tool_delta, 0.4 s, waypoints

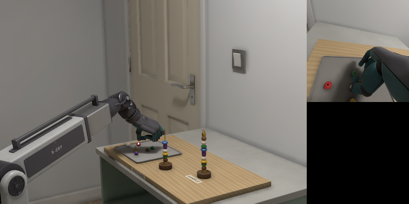R -26 554 1770, 0 94 35, 100 0 0, 13, tips 18 25 104, 18 70 105, 6 36 87, -8 31 78, -18 32 70. Base. Camera 615, -1 22 98, 100 3 0

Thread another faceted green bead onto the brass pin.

R499499515499500502499t500500500i500499500m500500500r500500500l500500500 B500500500
